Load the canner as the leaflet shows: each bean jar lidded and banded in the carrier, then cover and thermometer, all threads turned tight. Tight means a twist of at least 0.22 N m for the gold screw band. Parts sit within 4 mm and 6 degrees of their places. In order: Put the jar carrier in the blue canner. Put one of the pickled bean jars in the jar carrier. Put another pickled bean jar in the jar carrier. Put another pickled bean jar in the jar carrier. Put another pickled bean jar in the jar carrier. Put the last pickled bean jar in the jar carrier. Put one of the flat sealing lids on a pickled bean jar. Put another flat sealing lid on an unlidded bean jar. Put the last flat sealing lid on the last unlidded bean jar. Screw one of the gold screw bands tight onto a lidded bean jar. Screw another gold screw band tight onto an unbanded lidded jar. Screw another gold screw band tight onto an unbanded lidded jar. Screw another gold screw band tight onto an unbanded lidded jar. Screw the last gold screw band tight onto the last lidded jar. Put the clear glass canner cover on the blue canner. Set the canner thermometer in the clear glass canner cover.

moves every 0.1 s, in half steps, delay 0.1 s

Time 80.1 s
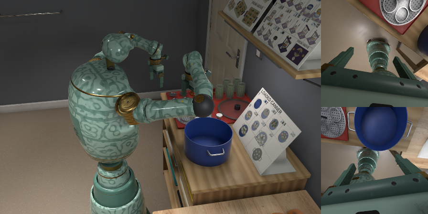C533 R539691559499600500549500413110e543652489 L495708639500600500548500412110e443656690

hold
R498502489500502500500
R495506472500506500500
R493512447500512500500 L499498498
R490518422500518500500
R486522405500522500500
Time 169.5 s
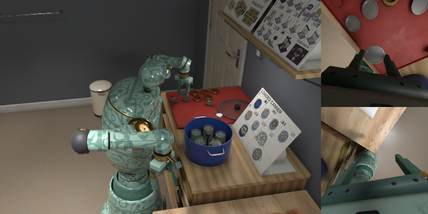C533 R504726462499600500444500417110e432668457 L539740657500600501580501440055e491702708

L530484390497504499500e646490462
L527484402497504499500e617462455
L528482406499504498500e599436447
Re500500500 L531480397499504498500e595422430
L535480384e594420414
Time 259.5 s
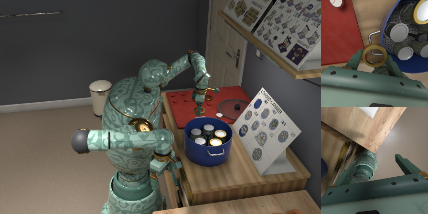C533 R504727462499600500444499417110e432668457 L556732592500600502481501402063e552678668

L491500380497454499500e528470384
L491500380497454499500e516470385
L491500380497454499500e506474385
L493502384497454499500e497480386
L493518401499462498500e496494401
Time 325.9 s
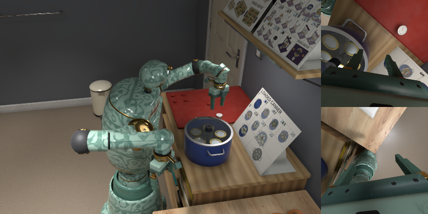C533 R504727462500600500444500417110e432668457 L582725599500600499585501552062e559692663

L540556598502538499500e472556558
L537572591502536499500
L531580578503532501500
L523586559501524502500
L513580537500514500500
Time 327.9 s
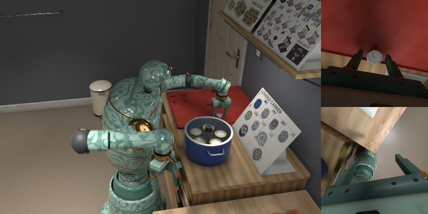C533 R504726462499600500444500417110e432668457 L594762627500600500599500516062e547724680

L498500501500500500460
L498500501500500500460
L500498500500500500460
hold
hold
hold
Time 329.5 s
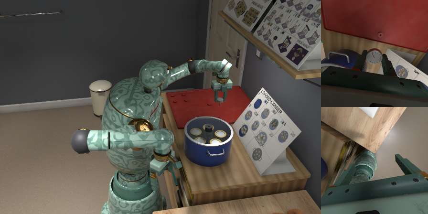C533 R504726462499600500444500417110e432668457 L589726616500600500599500516040e552698675

L460454402
L456470397
L456486397
L455496395
L456498392
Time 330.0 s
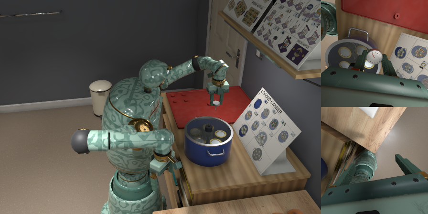C533 R504727462499600500444500417110e432668457 L577717589500600500599500516040e559684658

L457498394498502501500
L459500400
L461502410
L471506435
L483508461
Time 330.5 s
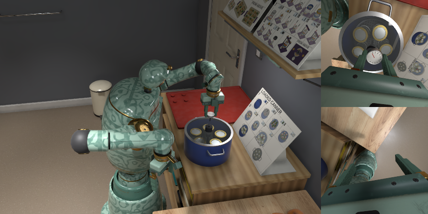C533 R504727462499600500444500417110e432668457 L565717562499600501599500515040e563679635

L493506483
hold
hold
L500500500
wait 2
L500500500
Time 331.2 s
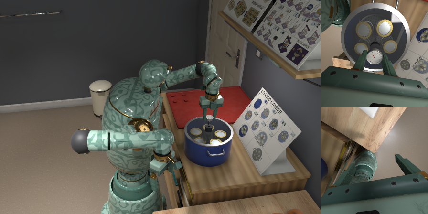C533 R504727462499600500444500417110e432668457 L564718559500600500599501515040e563680630

L503502498
L505506497
L503508498
L500508500
L498508501
L498508501
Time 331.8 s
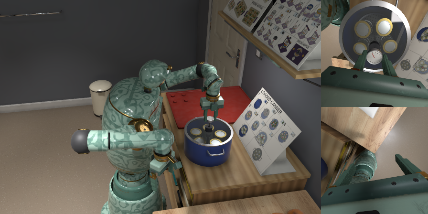C533 R504727462499600500444500417110e432668457 L565720558499600500599501515040e564681630

L500508500
L500508500
L500508500
L500496500
hold
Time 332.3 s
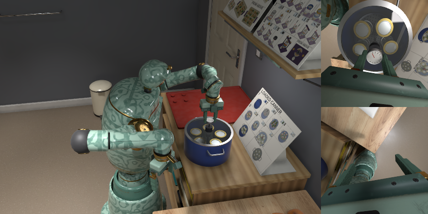C533 R504727462500600500444500417110e432668457 L565723558499600500599501515040e564683630

hold
hold
hold
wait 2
L498502501
L500504500
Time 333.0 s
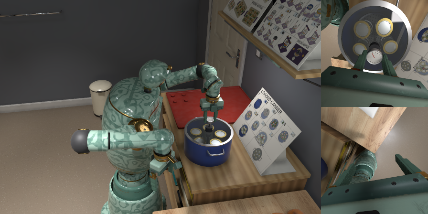C533 R504727462499600500444500417110e432668457 L565722558499600500599501515040e564683630

L500504500
L500502500
L498504501
L498504501
L500504500
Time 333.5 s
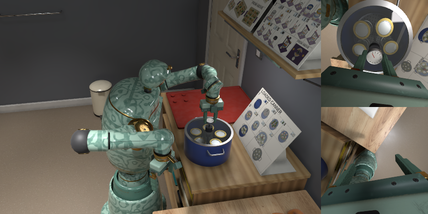C533 R504727462499600500444500417110e432668457 L565723558499600500599501515040e564684630

L500502500
L499504498
L497504499
L500504500
L500504500
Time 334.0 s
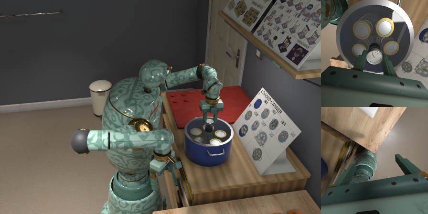C533 R504727462499600500444500417110e432668457 L565725558500600500599501515040e564684630

L500504500
L500504500
hold
L498502501
L498504501
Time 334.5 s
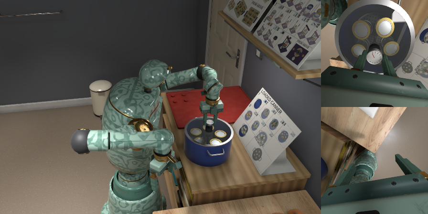C533 R504727462499600500444500417110e432668457 L565726558499600500599501515040e565685630

L500504500
L500504500
L498504501
L498504501
L500504500
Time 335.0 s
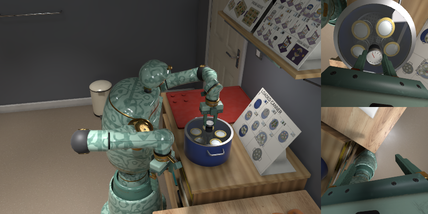C533 R504727462499600500444500417110e432668457 L565727558500600499599501515040e565687630

L500504500502500499500
L497504499
L497502499
L500504500
L500504500
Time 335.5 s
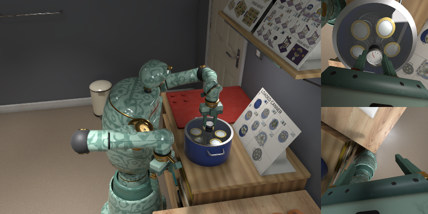C533 R504727462499600500444500417110e432668457 L565728558500600500599500515040e565687630

L498504501
L498504501
L500504500
L500502500
L500502500
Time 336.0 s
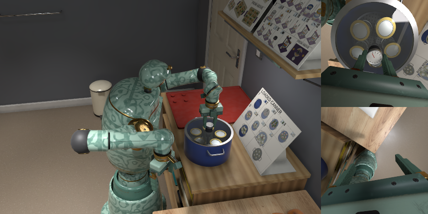C533 R504727462499600500444500417110e432668457 L565730558500600500599500515040e565688630

L498504501
L498504501
hold
L500504500
hold
L498504501
L500504500
hold
L499504498
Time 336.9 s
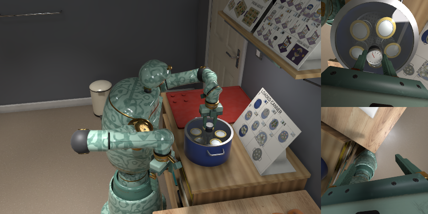C533 R504727462500600500444500417110e432668457 L565730558500600500599500515040e565689630

L497504499
L497504502
hold
L499504503
L502502503
hold
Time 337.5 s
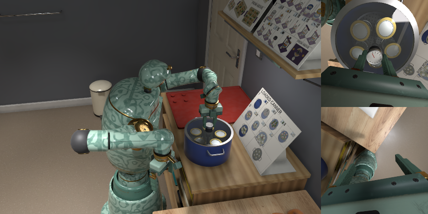C533 R504727462500600500444500417110e432668457 L565730558500600500599500515040e565689630

L504504502
L504504499
L502504496
hold
L501504497
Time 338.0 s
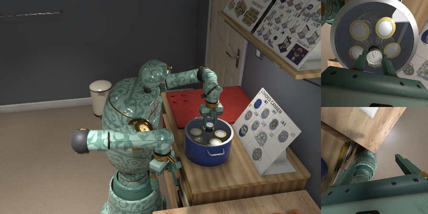C533 R504726462500600500444500417110e432668457 L565730558500600500599500515040e565689630

L501504497
L499504496
L497504495
L497504495
L495502496
L496502498
L496504501
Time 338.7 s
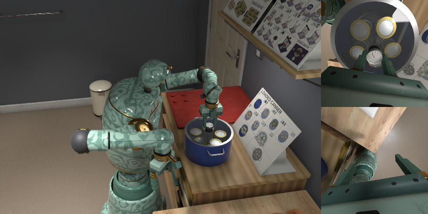C533 R504726462499600500444500417110e432668457 L565730558500600500599500515040e565688629

L497504502
L498504504
L499502506
L500504507
L502504506
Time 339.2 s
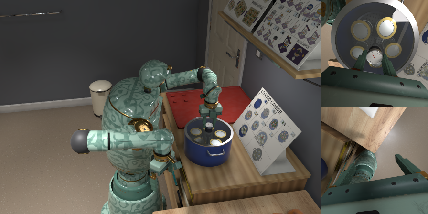C533 R504727462500600500444500417110e432668457 L564730558500600500599500515040e565688630

hold
L503504505
L505502504
L505504504
L506504501
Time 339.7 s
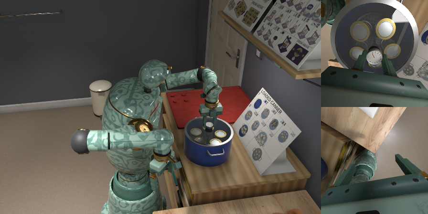C533 R504727462500600500444500417110e432668457 L565730559500600500599500515040e565689631

L504504499
L503504498
L503504498
L505504497
L504504495
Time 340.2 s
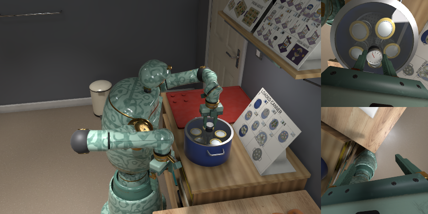C533 R504726462500600500444500417110e432668457 L565730559500600500599500515040e565689630

hold
L507504496
L505504494
L504504492
L502504496
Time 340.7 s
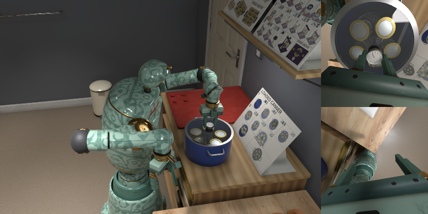C533 R504726463500600500444500417110e432668457 L565730558499600501599500515040e565689629

L502504499
L498504501
L497504502
L495502503
hold
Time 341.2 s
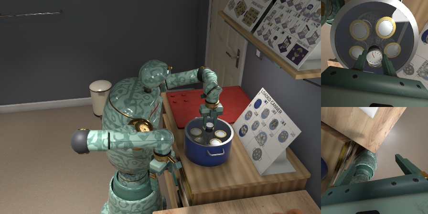C533 R504727462499600500444500417110e432668457 L565730558500600500599500515040e566689630

L498504501
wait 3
L497504499
L496504498
L493502497
hold
L494504499
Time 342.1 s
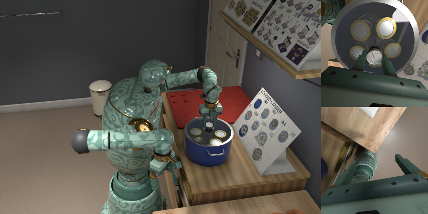C533 R504727462499600500444500417110e432668457 L564730558500600500599500515040e565688630

L493504500
hold
L496502501
L494504502
L492502503
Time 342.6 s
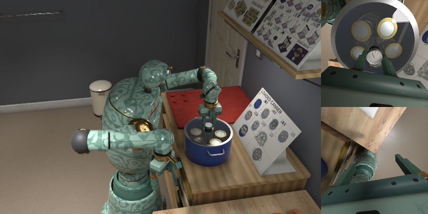C533 R504727462499600500444500417110e432668457 L564730558500600500599499515040e565688630

hold
L492502503
L493504504
L492504503
L493502504
L497502502500500500500
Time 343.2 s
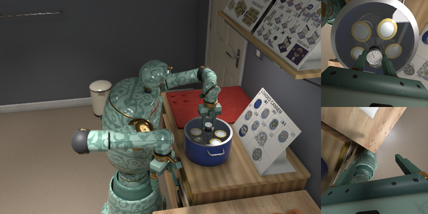C533 R504727462499600500444500417110e432668457 L564730559501600500599499515040e565688631

L498502501
L500502500
L502500499
L502496499
L502496499499500498500
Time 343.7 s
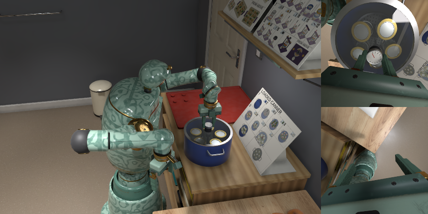C533 R504726462500600500444500417110e432668457 L564730559501600500599499515040e565688630

L500500500
L501504502
L500504500
L500504500
L505504504
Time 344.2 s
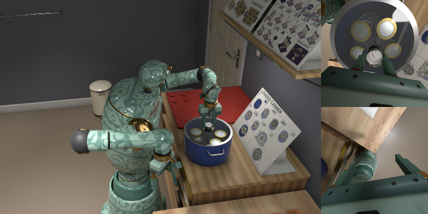C533 R504726462500600500444500417110e432668457 L564730559501600500599499515040e565688631

L510504508
L511504505
L508504502
L507504500
L506504498
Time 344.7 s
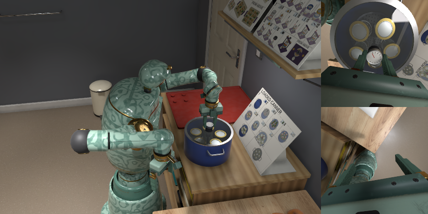C533 R504726462500600500444500417110e432668457 L565730559500600499599500515040e566689631

hold
L509504499
hold
L509504496
L508504497
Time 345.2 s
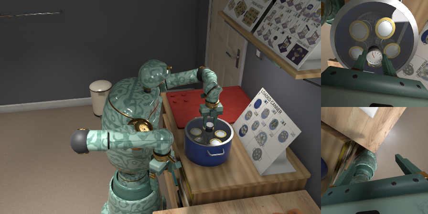C533 R504726462500600500444500417110e432668457 L565730559500600500599500515040e566689631

L504504499
L501504502
L498504501
L497504502
hold
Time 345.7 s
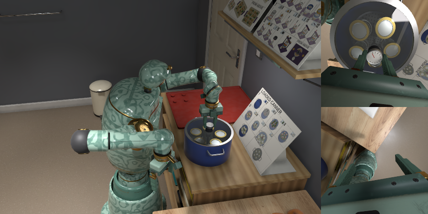C533 R504727462499600500444500417110e432668457 L565730559501600499599499515040e566689630

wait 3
L499502498
hold
L499504498
L498504497
hold
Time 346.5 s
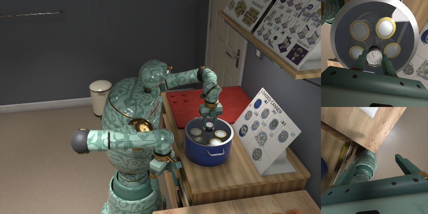C533 R504726462500600500444500417110e432668457 L565730558501600499599499515040e565689630

L498504497
L497504495
L495502496
L495504496
L495504496
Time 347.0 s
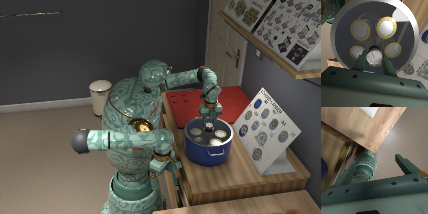C533 R504726462499600500444500417110e432668457 L564730558501600500599499515040e565688630

L495502496
L492502496
hold
L492504496
hold
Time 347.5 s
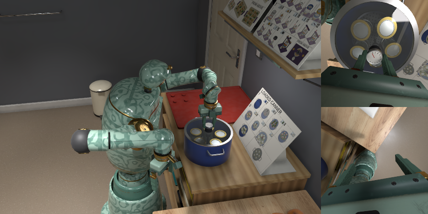C533 R504726463499600500444500417110e432668457 L564730558502600500599498515040e565688629

L494504499
L496502501
L497502502
L499504503
hold
L501502502500498500500
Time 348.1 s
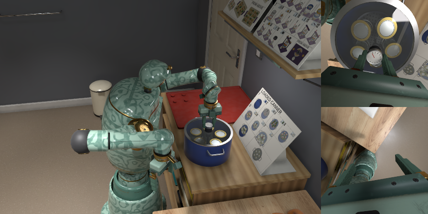C533 R504726462500600500444500417110e432668457 L564730558501600499599499515040e565688630

hold
L501504502
L498504501
L497504502
hold
